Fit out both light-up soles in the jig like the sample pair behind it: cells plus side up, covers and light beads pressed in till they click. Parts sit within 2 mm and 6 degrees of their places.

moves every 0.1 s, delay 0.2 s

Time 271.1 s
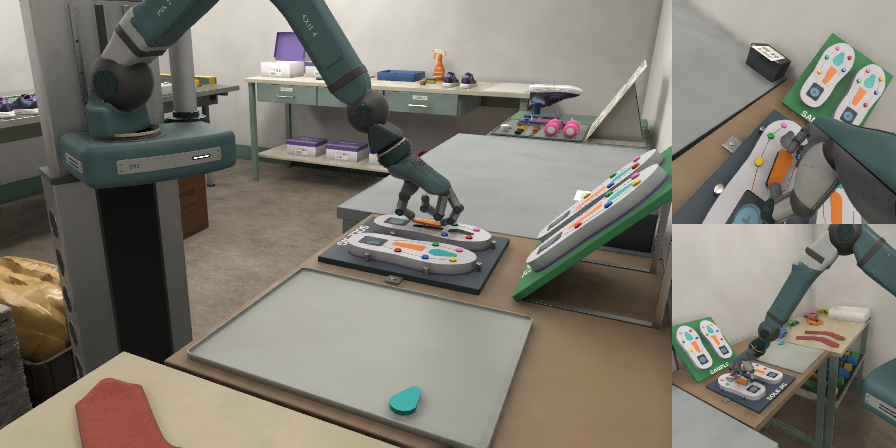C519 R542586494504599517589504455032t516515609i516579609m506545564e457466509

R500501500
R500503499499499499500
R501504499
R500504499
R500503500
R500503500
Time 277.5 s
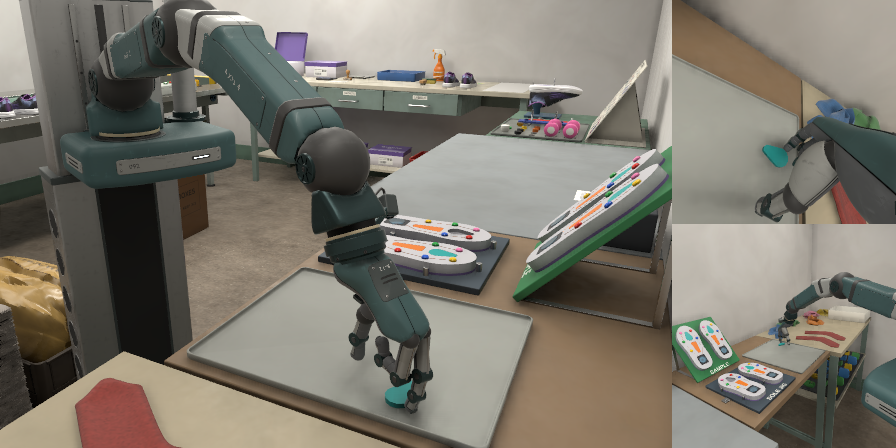C519 R511589383489598515560519422050t515503624i515592625m506543574e447496460

R498500512500499500500
R499499505
R500494500
R500490499
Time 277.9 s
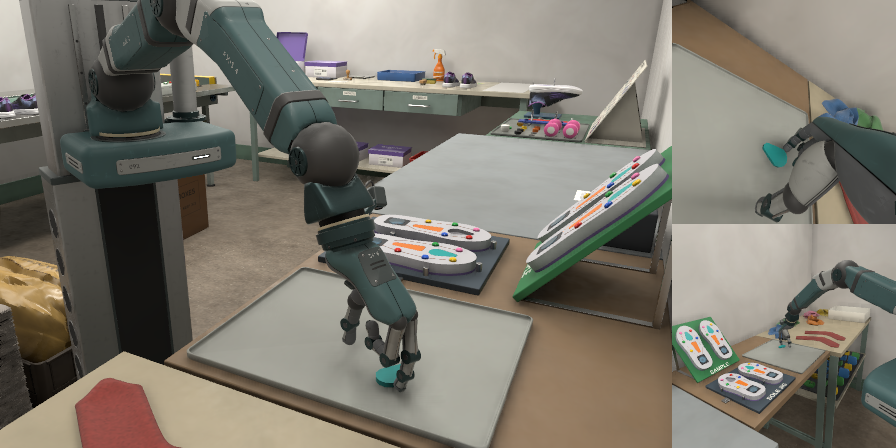C519 R510589389489598514562518423049t515503624i516591625m506543574e446491462

R500491498
hold
hold
hold
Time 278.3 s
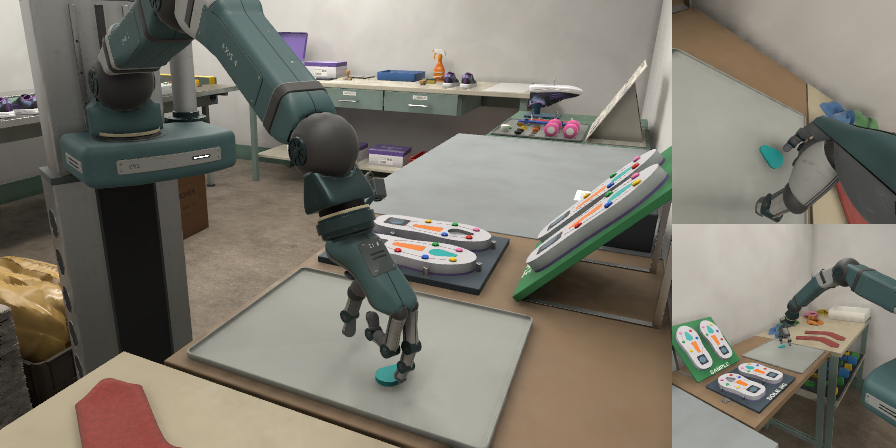C519 R510586389488598514562518423049t515503624i516591625m506543574e446489463

R499499512501499500500
R498499524501498500500
R497497531500497500500
R497498529500497500500
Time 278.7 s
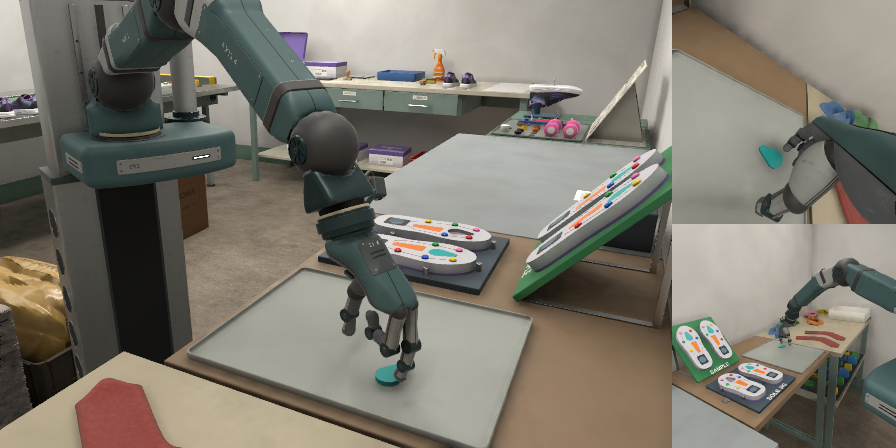C519 R510586391488598515562519424049t515503624i516591625m506543574e445486465

R498499518
hold
R500500501
hold
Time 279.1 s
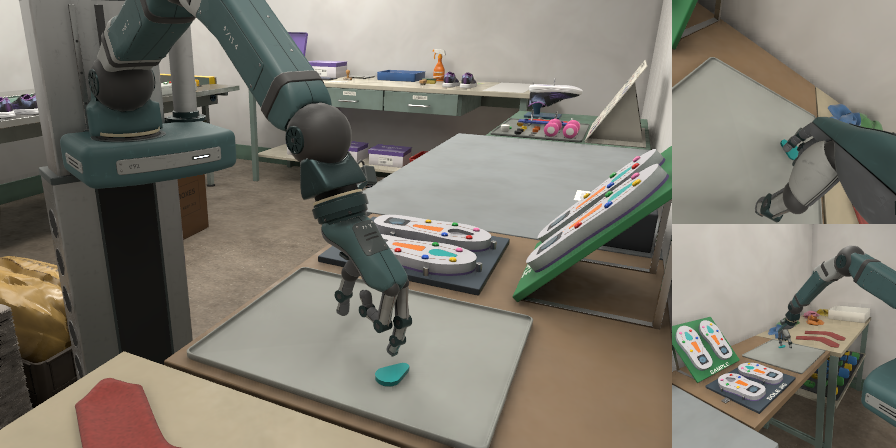C519 R508585401488598514565519426049t515503624i516591625m506543574e445480468

hold
R501506500
R502511500
R503510500
R504505498
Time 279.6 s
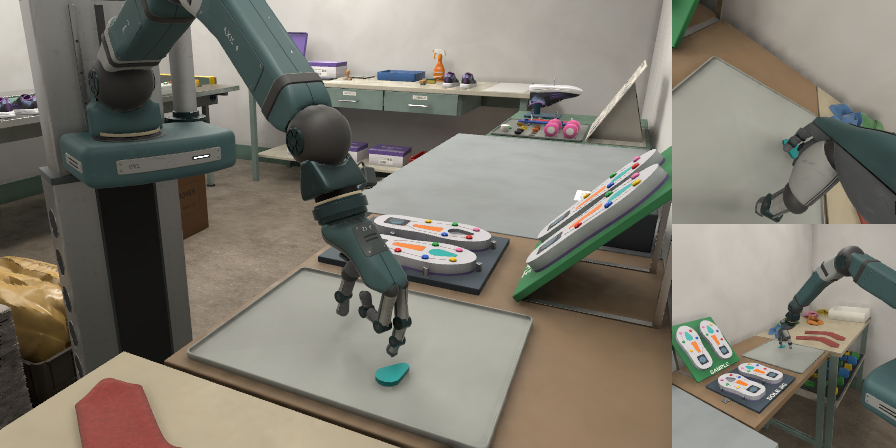C519 R509587401488598514564519426049t515503624i516591625m506543574e445481468

R508502495500499500500
R512501491
R514500487
R513500483
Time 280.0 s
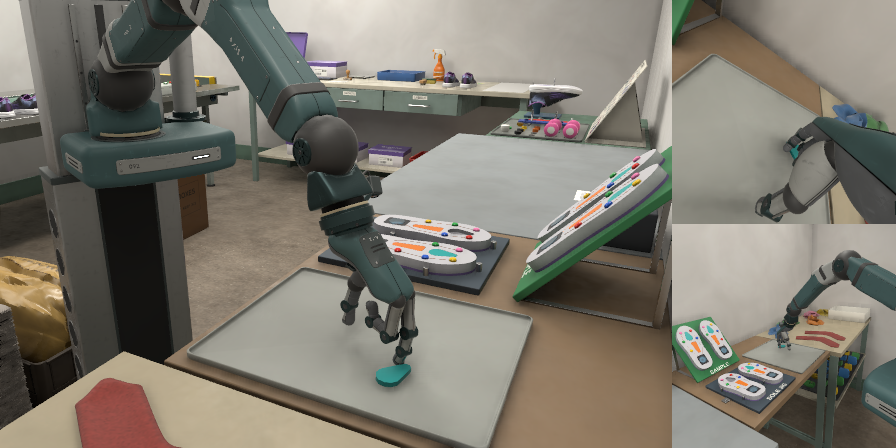C519 R512589399487598514565519427049t515503624i516591625m506543574e447485466

R509500479500501500500
R505500477500502500500
R500500479
R497500482499502499500
